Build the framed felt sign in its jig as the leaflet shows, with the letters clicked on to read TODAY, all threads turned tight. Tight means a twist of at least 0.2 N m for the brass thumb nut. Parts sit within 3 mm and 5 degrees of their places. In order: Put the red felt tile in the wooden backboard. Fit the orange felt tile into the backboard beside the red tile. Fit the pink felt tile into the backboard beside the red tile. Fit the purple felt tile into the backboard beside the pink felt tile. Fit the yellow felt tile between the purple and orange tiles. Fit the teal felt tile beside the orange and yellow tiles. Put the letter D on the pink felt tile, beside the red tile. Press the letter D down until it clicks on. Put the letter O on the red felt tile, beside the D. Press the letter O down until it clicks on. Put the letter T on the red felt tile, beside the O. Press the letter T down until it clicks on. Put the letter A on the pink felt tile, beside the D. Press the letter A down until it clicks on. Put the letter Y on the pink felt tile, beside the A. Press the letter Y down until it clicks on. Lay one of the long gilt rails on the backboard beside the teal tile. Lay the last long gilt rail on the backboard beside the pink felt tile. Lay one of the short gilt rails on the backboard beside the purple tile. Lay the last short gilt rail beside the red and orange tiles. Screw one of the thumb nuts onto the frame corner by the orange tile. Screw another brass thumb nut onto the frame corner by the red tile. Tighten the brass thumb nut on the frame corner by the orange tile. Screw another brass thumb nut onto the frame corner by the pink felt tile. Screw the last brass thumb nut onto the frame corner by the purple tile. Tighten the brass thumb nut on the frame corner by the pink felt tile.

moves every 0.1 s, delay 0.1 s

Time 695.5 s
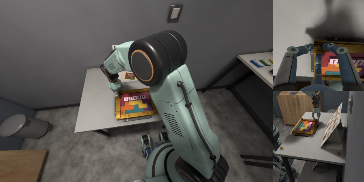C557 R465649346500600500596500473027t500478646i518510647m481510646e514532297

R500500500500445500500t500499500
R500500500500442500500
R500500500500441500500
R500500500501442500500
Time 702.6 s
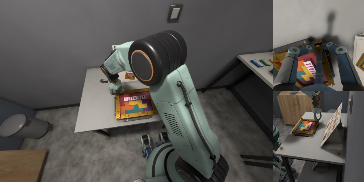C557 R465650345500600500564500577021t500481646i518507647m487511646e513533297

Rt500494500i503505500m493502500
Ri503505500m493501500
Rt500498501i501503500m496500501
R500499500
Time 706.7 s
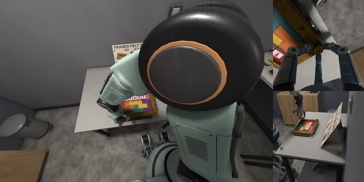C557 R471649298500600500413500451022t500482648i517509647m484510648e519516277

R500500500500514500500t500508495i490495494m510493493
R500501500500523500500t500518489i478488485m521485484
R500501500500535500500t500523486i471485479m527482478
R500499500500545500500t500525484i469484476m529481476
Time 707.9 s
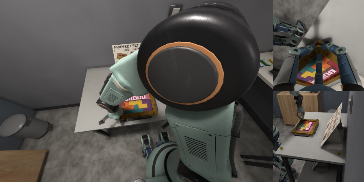C557 R471650298501600500479500598019t500483646i517507646m487511646e518516277

R500498501500526500500
R499498501500520500500i465487475m527476476
R499499501500518500500
R500499501500513500500i464490475m525473476
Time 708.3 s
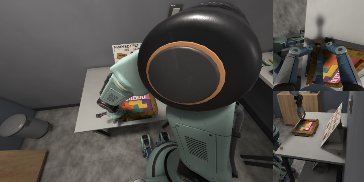C557 R471649298500600500519500598019t500483646i517504645m488513646e518516277

R500499500500508500500
R500498500500506500500i464493476m524471475
R501498500500506500500i464494476m524469475
R501499500500507500500
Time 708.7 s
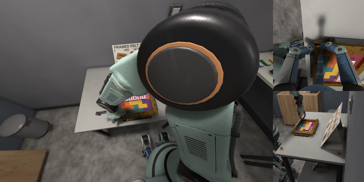C557 R471649298500600500532500595019t500483646i517503645m489513646e518516277

R501499500500507500500t501526483i463495476m523468474
R500498500500506500500
R500498500500506500500t501526483i463496476m523467474
R500499500500507501500
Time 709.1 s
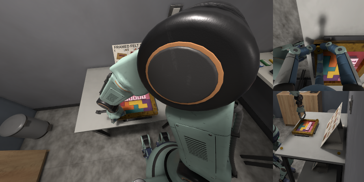C557 R471649298501600500540500592019t500484646i517504645m488513646e518516277

R501499500500507501500t501526484i463497476m523466473
R501498500500507500500
R500498500500507500500t501526484i463498476m522465473
R500499500500507500500
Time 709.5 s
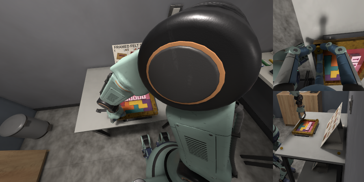C557 R471649298500600500548500588019t500483646i516505645m487513646e518516277

R501499500500507500500t501526484i464498477m523464473
R501499500500507500500t501526484i464498477
R500500500500498500500t501525484m525468473
Rt500521486i472483477m525505487
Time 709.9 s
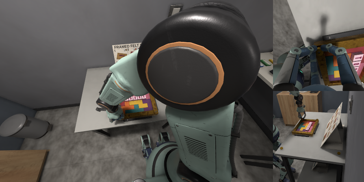C557 R470649298499600500554500584012t500489643i509508643m490485636e519516277

Rt500519488i477482480m526507489
Rt500519489
Ri478489483
R502500500500500500500t500519488i478490483m526505487
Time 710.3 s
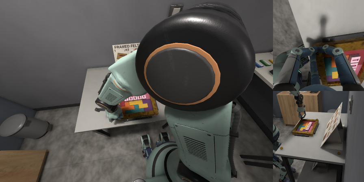C557 R470649298499600500552500586005t500491643i506500641m490486637e518517277

Rt500520487i477490482m527504486
Rt500520487i478489482m528502485
hold
hold
R501500500500500500500
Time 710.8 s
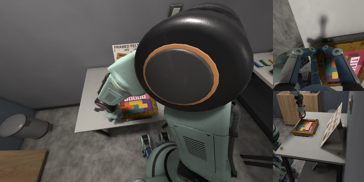C557 R468649298499600500552500586002t500493643i504502641m490488639e518517277

Rm528502484
Ri479488482m527501483
Ri480488482m526501483
R500500500500500500500t500518487i480489482
Rm525502483
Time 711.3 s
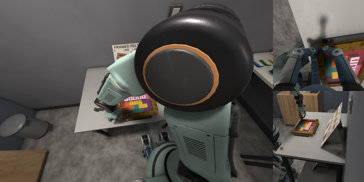C557 R468649298498600500552500586001t500494643i503503641m491489639e518517277

Rm524501484
Rt500516488i482489483m524501484
Ri483489483m523501485
R505501500t500512490i486492486m518499487
R512501499499499498500t500498498i500500497m505506497
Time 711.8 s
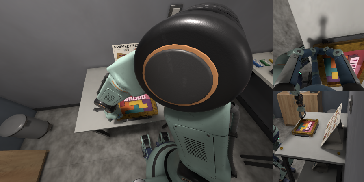C557 R467649298498600501552501585000t500496641i501505639m490490638e517517277

R514501498t500482504i516510506m487516507
Rt500477505i521514507m479520509
Rt500478506i519511507m480519509
R503503500500500499500i510504503m480516509
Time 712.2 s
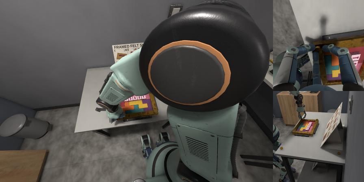C557 R470648298499600500552501586025t500477645i518515645m486500639e519516277

Rt500499501i503499501m482516510
Ri500498500m482517510
Rm482519511
Rt500502500i499498500m481521511
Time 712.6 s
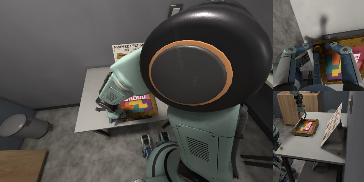C557 R471648298500600500552500585033t500472647i524516647m483503641e519516277

Rm481522511
R502506500m480524510
R503506500m479526510
R505506501m478528509
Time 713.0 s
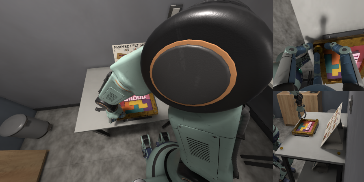C557 R471647298500600500552500585031t500474647i523514647m483504643e519516277

R506507501m477529509
R506508500t500501500i499499500m477530507
R506508500500499499500m479526506
R502504500m505498498
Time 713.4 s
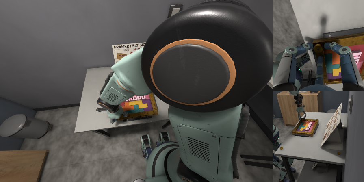C557 R472648298501600500552500586048t500474647i522514647m467528651e519516277

Rm509489497
Rm511486496
Rm511486496
Rm509490497
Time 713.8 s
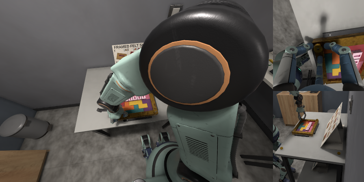C557 R473649298502600500551499586039t500474647i522513647m475519648e519516277

Rm504494499
Rm500498500
Rm498500501
R501501500
hold
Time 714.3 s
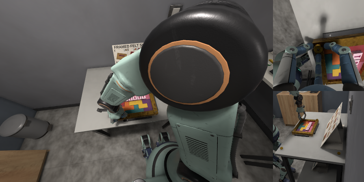C557 R473649298501600500551500586034t500475647i522513647m479512646e519516277

hold
Rm499501500
hold
Rt500507500i495497500m505497500
R498500500500500501500t500513500i490494500m510494500
R496499500i490494500m510494500
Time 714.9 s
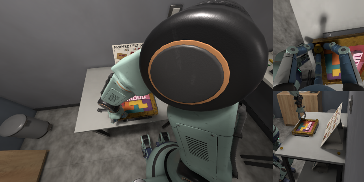C557 R473649298501600500551500586030t500478647i520512647m480511647e519516277

Rt500503498i497498498m503499498
R498501501t500503496i495496495m504498496
Rt500505496i495495495m506497495
Rt500512496i489492496m513493495
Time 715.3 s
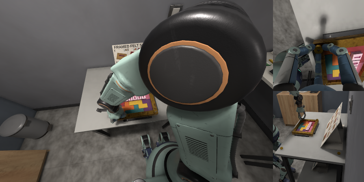C557 R472649297500600500551500586022t500481646i516511646m484509646e519516277

Rt500513496i489491496m513493495
Rt500513496i487491495m514493494
Rt500513495i486490493m515492493
R500500500500501500500t500514494i485489492m517491492
R500500500500503500500t500515493i484488491m518491490
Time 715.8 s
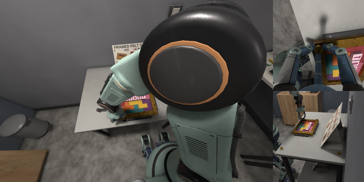C557 R472649297500600500551500586020t500482647i515511647m485508647e519516277

R500500500500505500500i483488490m519490489
R500500501500507500500t500517492i482488489
R500500501500509500500i481487489m520488488
R499500500500509500500t500518491i479488487m520488487
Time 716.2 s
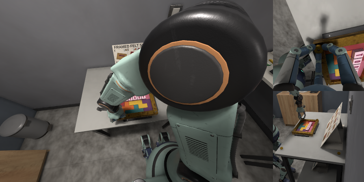C557 R472649298500600500560500580019t500482647i516509647m486509647e519516277

R500500500500509500500t500519491i478488487m521486487
R500500500500510500500t500520490i476488486m521485486
R500500500500510500500i474488485m521484485
R499500501500509500500t500521489i473488484m521483484
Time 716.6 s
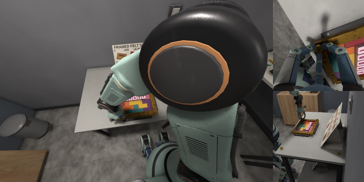C557 R472649297500600500571500570019t500483647i517508647m488510646e519516277

R499500501500509500500t500522488i471489482m522482483
R500500500500509500500t500523488i470489482m522481483
R500500500500510500500t500524487i468489480m522480482
R500500501500510500500i467489479m522478481
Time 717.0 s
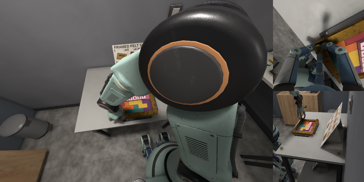C557 R472649297500600500579500562019t500483647i518507647m489511646e519516277

R500500501500510500500t500525486i465490478m522477480
R500500501500510500500t500526485i464491477m523476479
R500500501500510500500i462491476m523475478
R500500501500510500500t500528484i462491475m524473477
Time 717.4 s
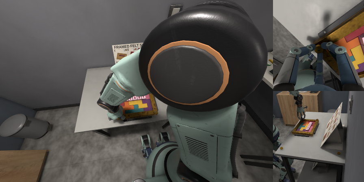C557 R472649298500600500587500549019t500483647i518505647m489513646e519516277

R501500500499510500500t500528483i462492475m524471475
R501499499500510500500
R501500499500510500500i462493476m524470475
R500500499500510500500
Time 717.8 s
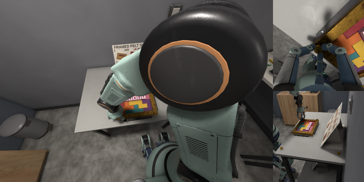C557 R472649298499600500593500538019t500482647i515509647m489513646e519516277

R500499500500509499500t501529483i464489476m523468475
R500500500500506499500
R500500499500503500500t501529482i465490476m522466474
hold
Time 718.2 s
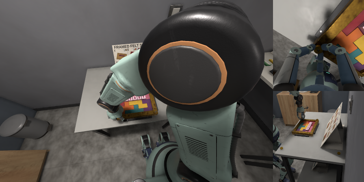C557 R472649298500600500596500529019t500482647i515508647m490513646e519516277

hold
Rt500516493i482493491m516482488
R500499500t500500501i499500500m501500500
Rt500498500i501501500m498501500
Rt500496499i502503499m496501500
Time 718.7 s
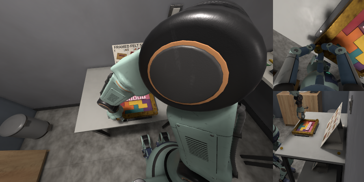C557 R472649298500600500596500528022t500481648i517508647m490515646e519516277

Rt500492499i505505499m491501500
Rt500493499i506505499m490501500
Rt500497499i504503500m492498500
Ri501501500
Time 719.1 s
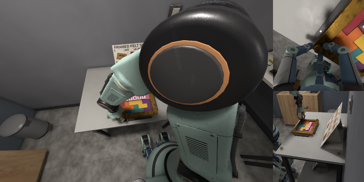C557 R472649298500600500596500528034t500474647i521512646m482516646e519516277

R500499500t500501500
R500496500
R500491500
R501487500
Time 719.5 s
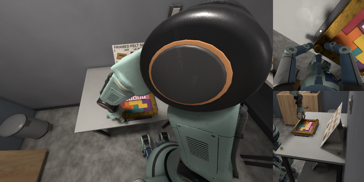C557 R472648298500600500596500527036t500474647i522513646m478514646e519516277

R500486500m500499501
R500486500
R500491499
R500496500
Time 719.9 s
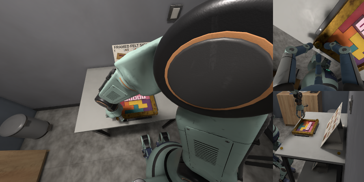C557 R472643298500600500596500528036t500474647i522513646m478513647e523513274

hold
hold
hold
B504500500
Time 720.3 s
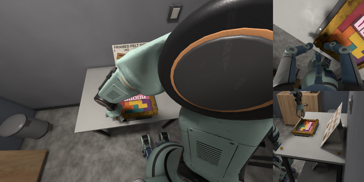C557 R472642298500600500596500527036t500474647i522513646m478513647e524513274

B517501502
B530501504
B536502505
B532502504
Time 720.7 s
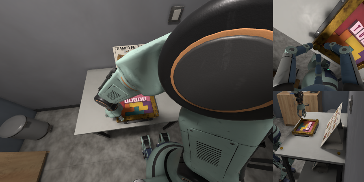C557 R472641298500600500596500528035t500474647i522513646m478513647e523513274

B517501502
hold
hold
hold
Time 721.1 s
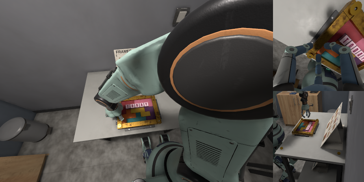C557 R472642297500600500596500527035t500474647i522513646m478513647e524513273

hold
hold
hold
R500489500t500497500i503501501m497502500
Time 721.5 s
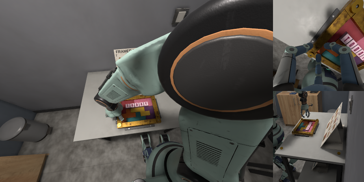C557 R472642298500600500596500527035t500474647i522513646m478513647e523513274

R500476500t500485500i513507501m486508500
R500462499t500474500i523513500m476513500
R502452500500499500500t500466500i530518500m470517500
R513450503500495500500t500468499i529517499m471517499
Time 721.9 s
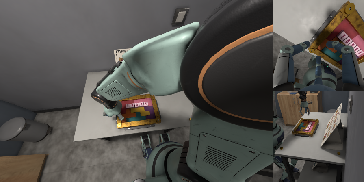C557 R472632298500600500596500527062t500460647i533519647m467519647e529509270

R526456506500490499500t500479499
R541474511500481499500
R553492515500472499500
R559499517500467499500
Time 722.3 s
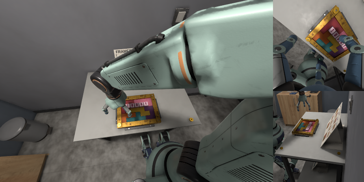C557 R482614300499600501590500543126t500428647i561535647m439536647e545504261

R558500517500466499500
R558500519500465499500
R557501521501466499500
R558501525501465498500
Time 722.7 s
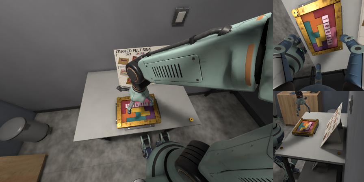C557 R511613309499600499552501585128t500428646i562536646m438536647e555502251

R555500527501465498500
R554500530501465498500
R553501533501465498500
R550501536501465498500
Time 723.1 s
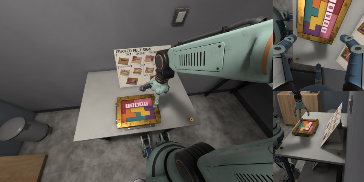C557 R532613319499600499508501600128t500428646i562536646m438536647e554501250

R547501539501465498500
R545501543501465498500
R541501546501465499500
R537501550501465499500
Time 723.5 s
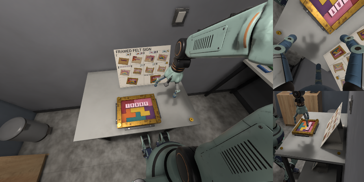C557 R553613336499600499457500590128t500428646i562536646m438536647e552504262

R533501552501466498500
R530501553501465498500
R528501555501465499500
R525501557501465499500
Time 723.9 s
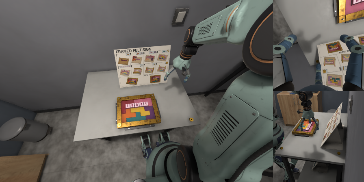C557 R567613358500600499417500555128t500428646i562536646m438536647e556511281

R522502558501465499500
R520503559501465499500
R519507558502465500500
R517518556502465500500
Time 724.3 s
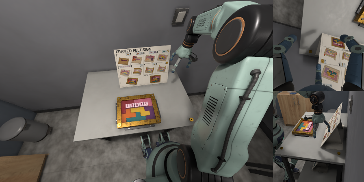C557 R577613382500600499400500506128t500428646i562536646m438536647e561524301

R514530551501467499500
R510542540501474499500
R508553530501481500500
R505556519501489500500
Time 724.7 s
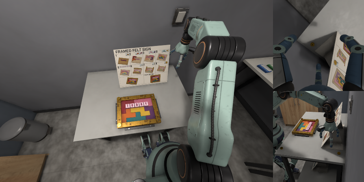C557 R584627405500600499410499456128t500428646i562536646m438536647e568553323

R503554511502495500500
R501542505502498500500
R501530502
R500516501
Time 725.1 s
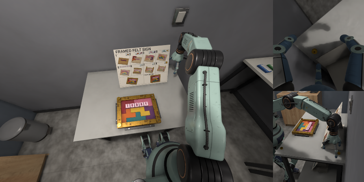C557 R585646409500600500414500449128t500428646i562536646m438536647e569562326

hold
hold
hold
R503505503500505500500
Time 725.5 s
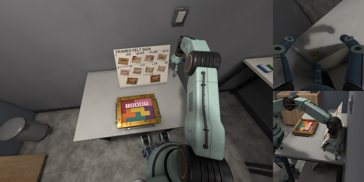C557 R585650409500600500414500449128t500428646i562536646m438536647e569563327

R506510507500510500500
R505513506500509500500
R503512504500505500500
R501509502
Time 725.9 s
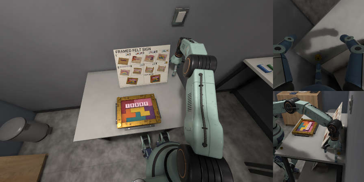C557 R587654411500600500409500459128t500428646i562536646m438536647e570569328

R501507500
R504502497
R508500493
R512500489
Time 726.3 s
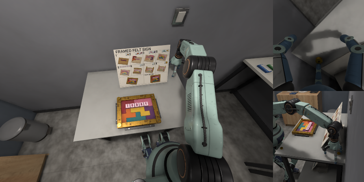C557 R588657411500600500408500460128t500428646i562536646m438536646e571570329

R515500487
R515500487
R514500488
R510500491
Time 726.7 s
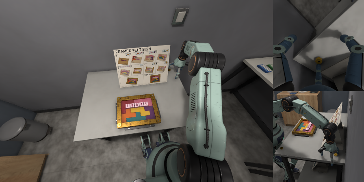C557 R595656405500600501409500460129t500428646i562536646m437537646e574563326

R507500493
R503496498
R500493500
R499489501
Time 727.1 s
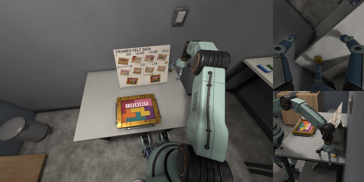C557 R597655403500600500408500460129t500428646i562536646m437536646e574561325

R499488500
R500492500
R500497500
hold
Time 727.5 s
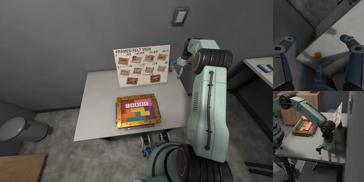C557 R597651403500600500408500460129t500428646i562536646m437536646e574559324

hold
R500499500t500509500i494497500m506497500
R500498500t500516500i489494500m511494500
R500496500t500513500i489494500m511494500
R500495500t500506500i489494500m511493500
